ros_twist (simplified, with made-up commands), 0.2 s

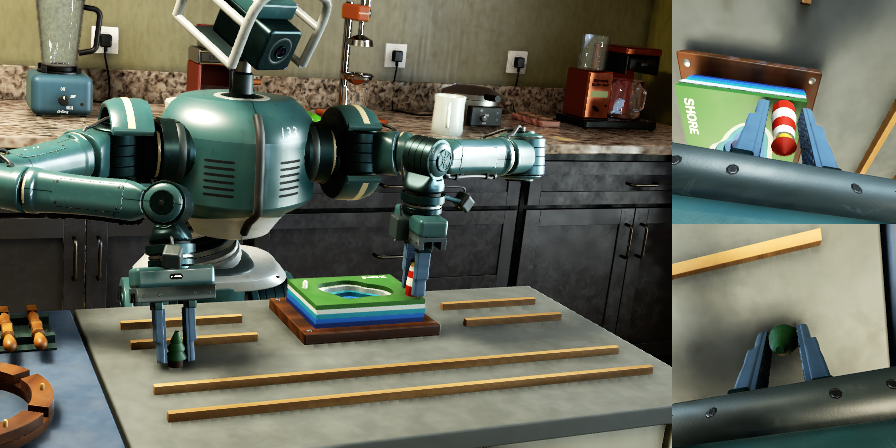R 480 -216 17, 33 1 -95, 3 -100 0, 27. L 404 187 74, 0 0 -100, 100 -8 0, 31. Base. Camera 1707 -528 537, -89 39 -25, 38 92 8

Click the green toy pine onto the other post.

right_twist: {linear: {x: 0.000, y: 0.000, z: 0.000}, angular: {x: 0.00, y: 0.00, z: 0.00}}
right_gripper: {position: 0.021}
left_twist: {linear: {x: 0.000, y: 0.000, z: 0.000}, angular: {x: 0.00, y: 0.00, z: 0.79}}
left_gripper: {position: 0.025}
cmd_vel: {linear: {x: 0.000, y: 0.000}, angular: {z: 0.00}}
